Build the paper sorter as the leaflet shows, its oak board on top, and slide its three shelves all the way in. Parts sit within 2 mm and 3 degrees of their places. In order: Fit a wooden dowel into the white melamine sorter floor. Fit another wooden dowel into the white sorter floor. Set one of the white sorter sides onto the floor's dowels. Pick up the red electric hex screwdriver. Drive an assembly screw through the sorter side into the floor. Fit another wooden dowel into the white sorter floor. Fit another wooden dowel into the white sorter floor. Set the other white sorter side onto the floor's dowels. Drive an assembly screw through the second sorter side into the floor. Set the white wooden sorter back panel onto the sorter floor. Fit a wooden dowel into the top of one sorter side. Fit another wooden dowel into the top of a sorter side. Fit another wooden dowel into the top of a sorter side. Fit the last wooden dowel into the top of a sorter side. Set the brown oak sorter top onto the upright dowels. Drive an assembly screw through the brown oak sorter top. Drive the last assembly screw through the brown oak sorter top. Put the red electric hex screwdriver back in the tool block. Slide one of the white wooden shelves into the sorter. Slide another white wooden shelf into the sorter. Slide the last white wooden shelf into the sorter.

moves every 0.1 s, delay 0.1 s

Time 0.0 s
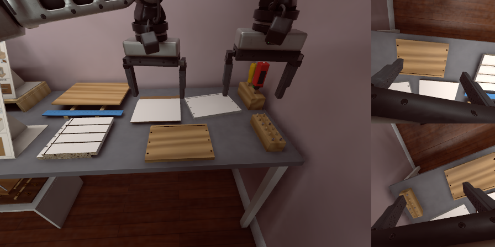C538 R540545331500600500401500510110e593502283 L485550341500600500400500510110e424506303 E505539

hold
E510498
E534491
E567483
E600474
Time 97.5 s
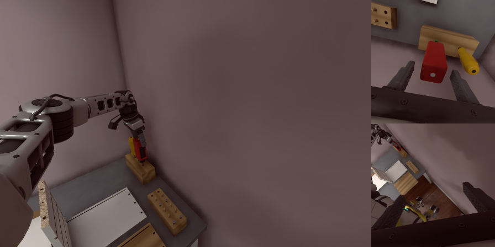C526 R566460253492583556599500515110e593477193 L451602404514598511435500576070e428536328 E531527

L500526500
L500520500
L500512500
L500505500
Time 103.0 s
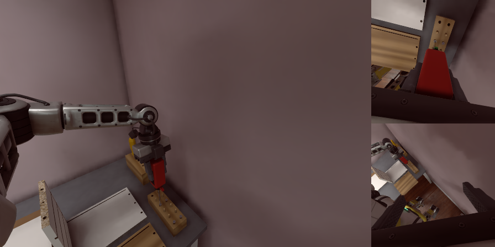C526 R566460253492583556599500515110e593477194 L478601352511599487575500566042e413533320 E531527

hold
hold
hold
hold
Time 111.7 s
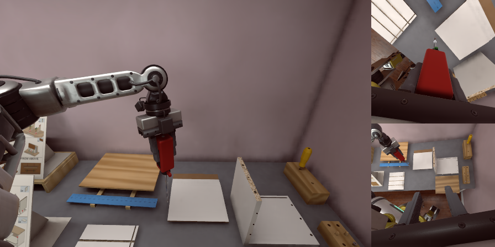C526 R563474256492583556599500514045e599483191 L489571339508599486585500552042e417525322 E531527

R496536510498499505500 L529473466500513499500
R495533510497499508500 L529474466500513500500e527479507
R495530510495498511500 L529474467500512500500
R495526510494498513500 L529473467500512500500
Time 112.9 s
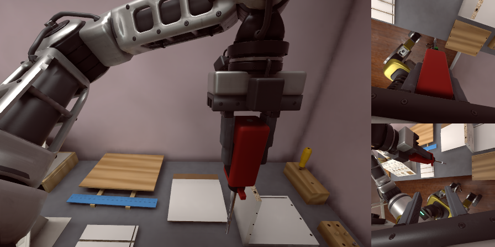C526 R556506267445576534583555513045e615502194 L524539296500599484600500501042e457502324 E531527

R496511505490501516500e505511502 L504496496
R496510505490501516500e504510502 Le499497498
R496509505490501516500
R497509504490501516500
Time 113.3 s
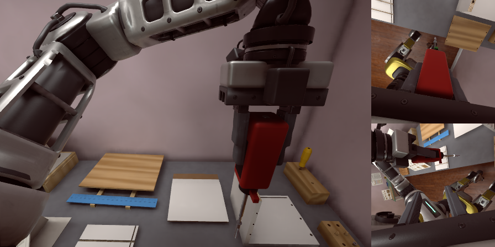C526 R554511270427564525567575502045e617507195 L527537294499599484600500497042e460500323 E531527

R498509504489502516500
R498509504489502516500
R497509504489502515500
R497509504489502515500
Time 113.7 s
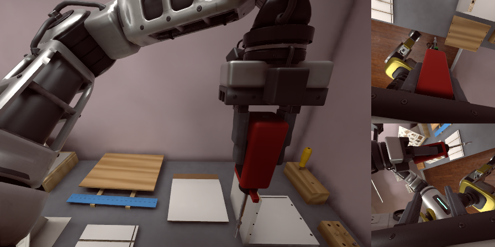C526 R553515272414548518547588488045e620513197 L526537294499599484600500497042e460500323 E531527

R498508504489502515500
R499508504488502515500
R499508504488502514500
R498508504488502514500e502509502
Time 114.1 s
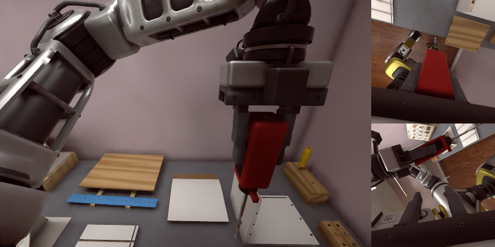C526 R552518273406530514525592471045e621519198 L526537294499599484600500497042e460500323 E531527

R498508505488502514500e502509502
R499508505488502514500e502510502
R500508505487501514500e502510502
R500508504487501514500
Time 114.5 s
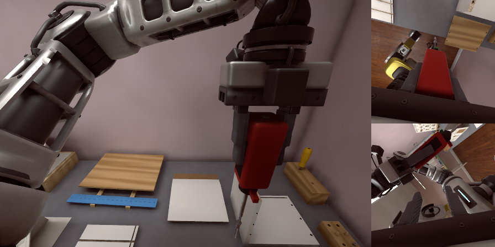C526 R552522276402512513504589454045e622523198 L526537294499599484600500497042e460500323 E531527

R500508505487502514500
R500508505487502514500
R500508505487501514500
R500508505487501513500
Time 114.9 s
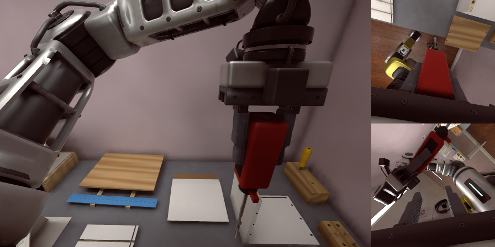C526 R552525278401493515485577438045e623528199 L526537294499599484600500497042e460500323 E531527

R500509505487501513500
R501509505486501513500
R501509505486500513500
R501508505487500513500
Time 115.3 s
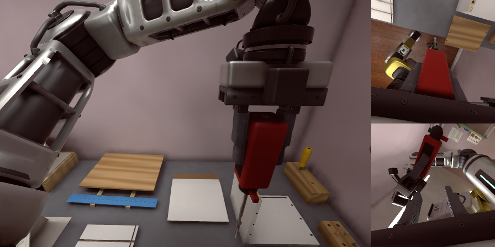C526 R552529280405477520470559425045e623533200 L526537294499599484600500497042e460500323 E531527

R501509505487500513500e501509503
R501509505486500513500e500507503
R501509506486500513500
R501509506486500513500
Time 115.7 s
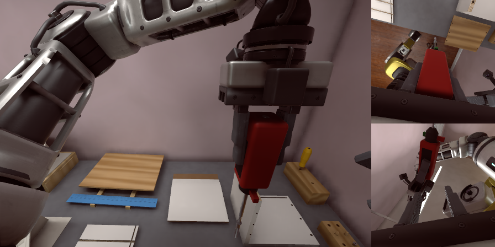C526 R553533282411463525461535415045e623537201 L526537294499599484600500497042e460500323 E531527

R502510505486500514500
R502509505488500513500
R501506503493500507500
R500502501497500502500
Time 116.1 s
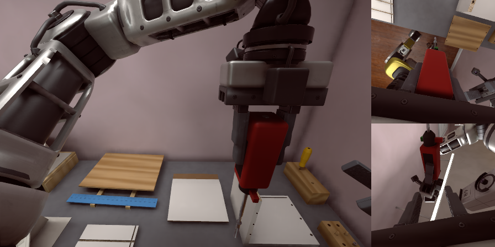C526 R553537285420451534456509411045e623542202 L526537294499599484600500497042e460500323 E531527

hold
hold
R500504502495499506500
R501508504489498511500
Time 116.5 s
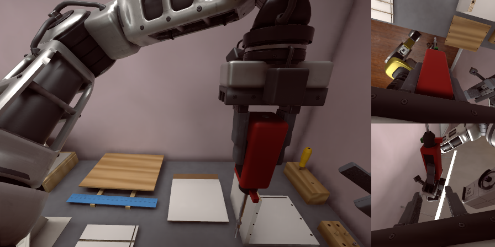C526 R553537285421451535456506410045e623542202 L526537294499599484600500497042e460500323 E531527

R502511505487498513500
R502511506487499514500e499508504
R502511506486499514500
R502511505487498513500
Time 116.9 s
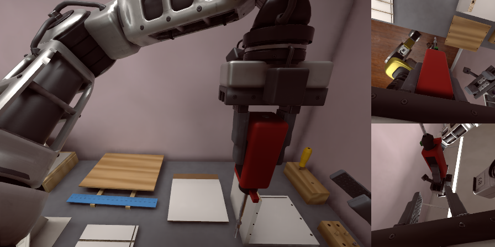C526 R554542287430443543459482410045e623546204 L526537294499599484600500497042e460500323 E531527

R502511505487498514500
R501512505487498514500
R501512505487498514500
R502512505487498514500
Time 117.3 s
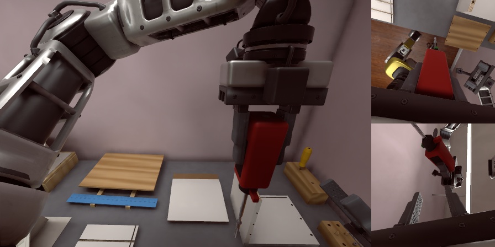C526 R555546289441439553468457415045e622550204 L526537294499599484600500497042e460500323 E531527

R502512505488498514500
R501512505488497514500e498506505
R501512505488497514500
R501513505488497515500
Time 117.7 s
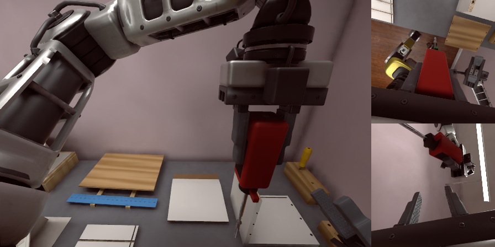C526 R556552292452438562483437424045e621554206 L526537294499599484600500497042e460500323 E531527

R501513505489497515500
R501513505489498515500
R502513505488498515500
R501513504489497515500
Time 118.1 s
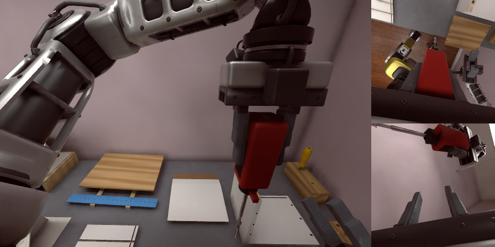C526 R556558294463440571502423436045e620559207 L526537294499599484600500497042e460500323 E531527

R501513504489497515500
R501514504489497515500
R500514504490497515500e497506505
R500514504490497516500
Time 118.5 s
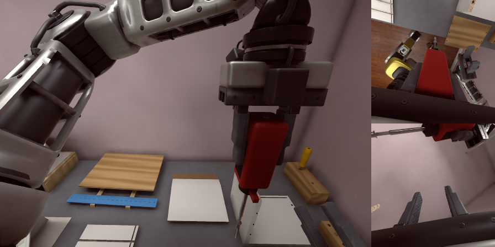C526 R557563296473445579523417450045e618563207 L526537294499599484600500497042e460500323 E531527

R500513505490498516500
R500514504490498516500
R500514504490497516500
R500514504490497516500
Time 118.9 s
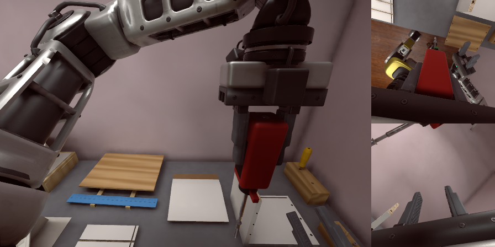C526 R557570298483452586545419463045e617566209 L526537294499599484600500497042e460500323 E531527

R500515504490498516500
R500515503491498516500e497505503
R500515503491498516500e497505504
R500515504491498516500e497506502
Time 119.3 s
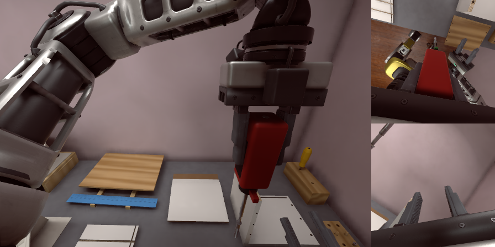C526 R557576299490461591565428476045e615569209 L526537294499599484600500497042e460500323 E531527

R499515504491498517500e497507501
R499515503491498517500e496506502
R498516503491499517500e496506502
R498516503491499517500
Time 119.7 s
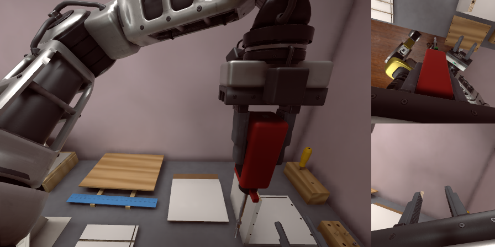C526 R557582301496471596582444487045e614571210 L526537294499599484600500497042e460500323 E531527

R499517504492499517500
R499518504492499517500
R498519505491499517500
R498521505492499516500
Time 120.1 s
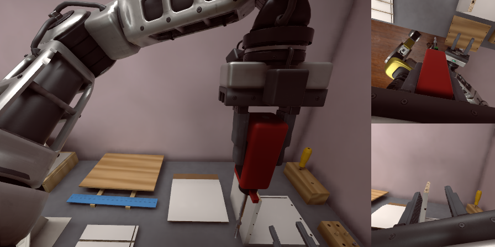C526 R556590303500483599594466494045e612575211 L526537294499599484600500497042e460500323 E531527

R498523506493500516500e495507505
R497526507493500515500
R497528509494500512500
R497531510495500509500
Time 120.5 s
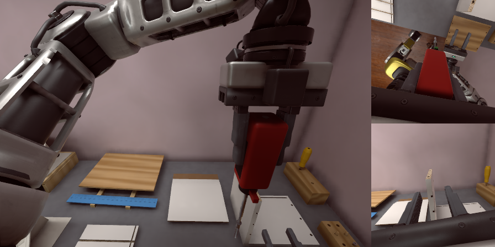C526 R555600305502494600599490497045e610578213 L526537294499599484600500497042e460500323 E531527

R497534512496500506500e489512510
R497535514498500503500e487512513
R497537514499500502500e484514513
R497537514e482514513
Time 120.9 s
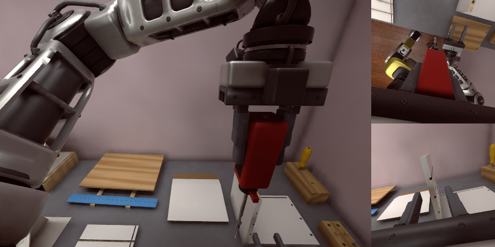C526 R554614311503499600600499497045e605583217 L526537294499599484600500497042e460500323 E531527

R497533514
R496527513
R497518509
R499510505
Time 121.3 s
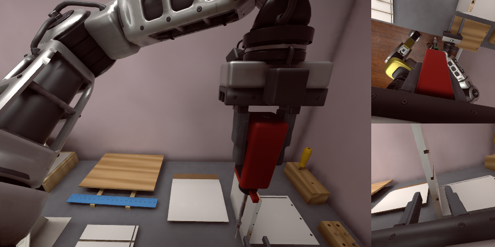C526 R552628317502500600600500498045e597589222 L526537294499599484600500497042e460500323 E531527

R500504502
R500501501
hold
R500500500
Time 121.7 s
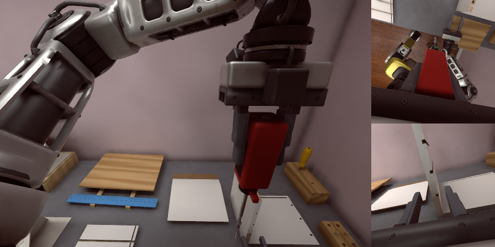C526 R552631318503500600600500497045e595590223 L526537294499599484600500497042e460500323 E531527

R500500501
R500499505
R500499511
R500499516500499499500
R500499520
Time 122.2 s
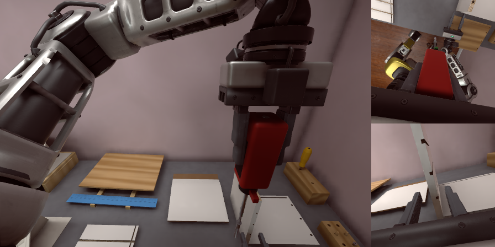C526 R552631322502500600600500498045e594590225 L526537294499599484600500497042e460500323 E531527

R500499525500500500500e491497518
R500500530e488497522
R500500532e486498521
R500500530e486498519
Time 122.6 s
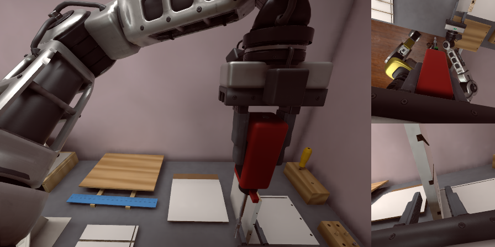C526 R552631333502500600600500498045e590589232 L526537294499599484600500497042e460500323 E531527

R500499522
R500500514
hold
hold
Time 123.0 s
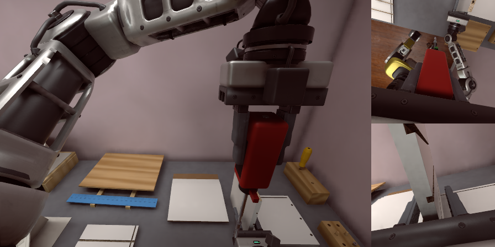C526 R552630342502500600600500498045e585589238 L526537294499599484600500497042e460500323 E531527

hold
hold
R500500500500500500460
R500500500500500500460
R500500500500500500461
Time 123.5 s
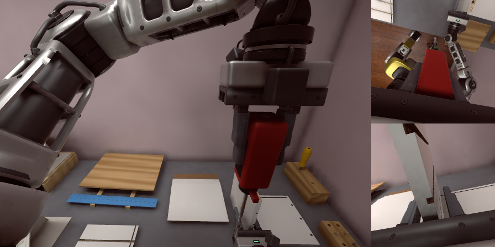C526 R553630342502500600600500498024e585589239 L526537294499599484600500497042e460500323 E531527

hold
hold
R499497500
R500494500
R500488501500500499500
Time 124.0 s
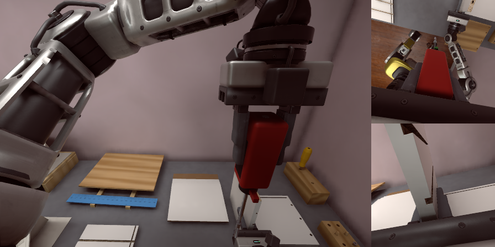C526 R552630342502500600600500498015e585589238 L526537294499599483600500497042e460500323 E531527

R501483501501501498500
R500482501502501494500
R500485500502500489500
R500488500502499484500
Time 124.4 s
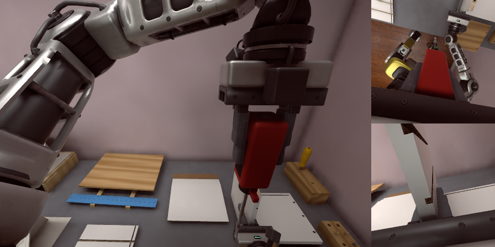C526 R553625342503502600600496497015e588588237 L526537294499599483600500497042e460500323 E531527

R500490501502499481500e504492505
R500491501501500480500e503492506
R500491500501500480500e503493505
R500491499501499480500e504494504
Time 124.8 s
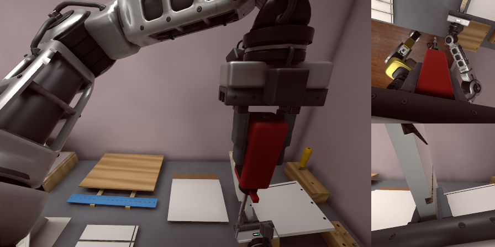C526 R553623342503502600596471497015e590585239 L526537294499599483600501497042e460500323 E531527

R500491500502499479500e504494504
R501491500502500479500e503494504
R501491500502500479500e503494504
R501492500502500479500e503493503
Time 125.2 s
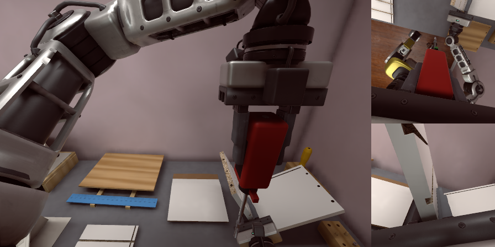C526 R553620342503501600584445498015e592582240 L526537294499599483600501497042e460500323 E531527

R502493500502500479500e503493504
R502492500501500480500
R501492500501500480500
R501492500501499480500
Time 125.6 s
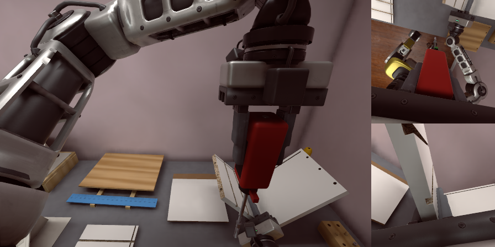C526 R554617342503501600565424498015e593579241 L526537294499599483600501497042e460500323 E531527

R501493499501499480500
R501493500502500480500e502491505
R501493500502501480500e501491506
R501493500501500480500e502492505
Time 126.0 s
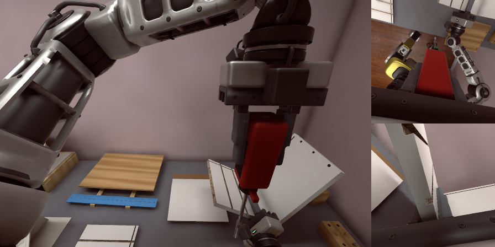C526 R554615342503500600541409499015e595576243 L526537294499599484600501497042e460500323 E531527

R501494500501500480500e503492504
R502494500501500480500e502492504
R501494500501500481500e502492504
R502494500501500481500e502492504
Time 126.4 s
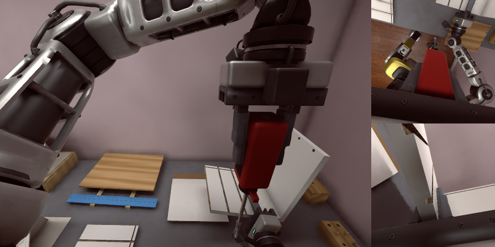C526 R555613342502500600513401500015e596573245 L526537294499599483600501497042e460500323 E531527

R501495499501500481500e501493504
R501494500502500481500e500492505
R502495500502500481500
R502495500501501481500
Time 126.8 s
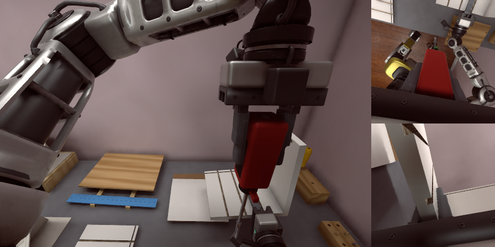C526 R556612342502500600485401500015e596569247 L526537294499599483600500497042e460500323 E531527

R501495500501501482500
R501495500501500482500
R501496499501500482500e502499498
R501496500501500482500e502500498
